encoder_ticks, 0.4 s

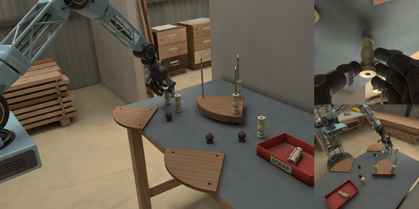R joints -22 53 -5 82 12 15 -100, 926 304 88, 47 17 -87, -33 94 0, 24, tips 0 -22 175, 30 21 177, 0 25 178, -30 20 178. Torso joints 474. Base. Camera 31 -1014 684, 49 78 -39, 82 -57 -10
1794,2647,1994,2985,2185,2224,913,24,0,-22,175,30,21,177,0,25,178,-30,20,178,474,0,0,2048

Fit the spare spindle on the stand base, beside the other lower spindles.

1793,2641,1993,2985,2184,2229,914,9,0,-17,173,30,18,177,0,18,176,-30,17,177,474,0,0,2048
